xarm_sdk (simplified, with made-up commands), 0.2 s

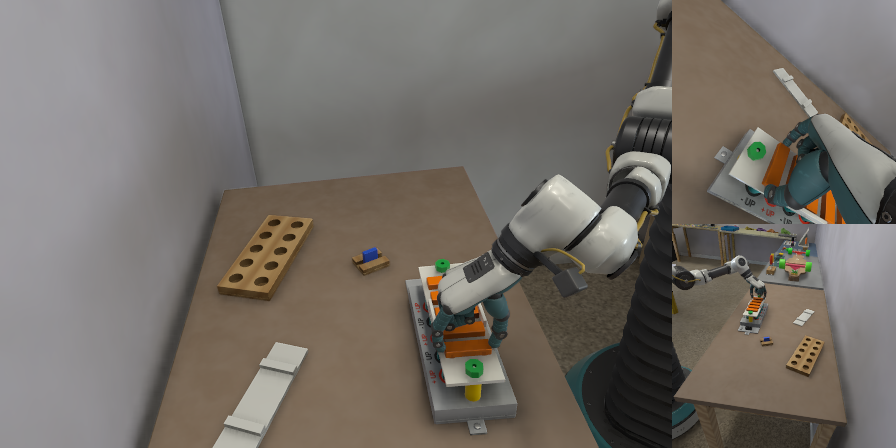R 652 -276 98, 0 -1 -100, 64 -76 0, 40, tips 15 10 124, 15 84 125, 6 45 63, -10 43 56, -22 42 51. Base. Camera 1154 -41 667, -62 -56 -55, -62 78 -10
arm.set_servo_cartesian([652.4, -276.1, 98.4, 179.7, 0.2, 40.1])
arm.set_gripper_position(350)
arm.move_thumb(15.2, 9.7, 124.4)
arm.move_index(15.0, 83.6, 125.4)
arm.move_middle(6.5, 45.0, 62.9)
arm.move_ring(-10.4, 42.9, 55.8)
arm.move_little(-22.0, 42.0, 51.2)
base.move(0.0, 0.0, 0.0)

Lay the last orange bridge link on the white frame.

arm.set_servo_cartesian([652.1, -276.3, 97.5, 179.7, 0.2, 40.1])
arm.set_gripper_position(232)
arm.move_thumb(15.2, 8.7, 124.4)
arm.move_index(15.0, 84.6, 125.4)
arm.move_middle(6.5, 44.2, 63.4)
arm.move_ring(-10.6, 43.2, 55.5)
arm.move_little(-21.4, 41.1, 50.8)
base.move(0.1, 0.0, 0.0)
